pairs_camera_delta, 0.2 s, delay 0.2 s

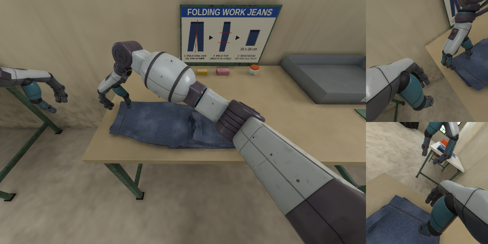R -300 -78 651, 4 66 75, -100 1 4, 66, tips 21 15 153, 30 101 155, 5 101 155. L -476 -70 523, 1 66 75, -2 75 -66, 36, tips 21 -30 153, 30 -86 155, 6 -86 154. Base. Head 0 49. Camera 1311, 0 -66 -75

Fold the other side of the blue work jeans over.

R: position x=-3 y=+0 z=+1 rotation rx=+0.5 ry=-0.2 rz=+0.0 grip=+1 thumb thumb_x=+0 thumb_y=+1 thumb_z=+0 index index_x=+0 index_y=-1 index_z=+0 middle middle_x=+0 middle_y=-1 middle_z=+0 | L: position x=+0 y=+1 z=-2 rotation rx=-0.2 ry=-0.6 rz=-0.1 grip=+1 thumb thumb_x=+0 thumb_y=+0 thumb_z=+0 index index_x=+0 index_y=+0 index_z=+0 middle middle_x=+0 middle_y=+0 middle_z=+0 | base forward=+0 left=+0 turn_left=+0.0
